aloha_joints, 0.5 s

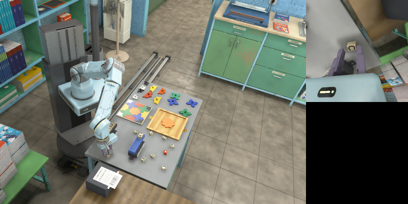R joints -9 54 -50 86 37 66 102, 646 -187 34, 19 1 -98, 7 -100 0, 31. Torso joints 418. Base. Camera 1369 -629 1140, -53 54 -65, 64 76 11
[-0.160, 0.934, -0.875, 1.499, 0.648, 1.149, 1.772, 0.43, 0.418, 0.000, 0.000, 0.000]

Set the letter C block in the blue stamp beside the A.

[-0.158, 0.947, -0.865, 1.508, 0.670, 1.127, 1.765, 0.43, 0.418, 0.000, 0.000, 0.000]
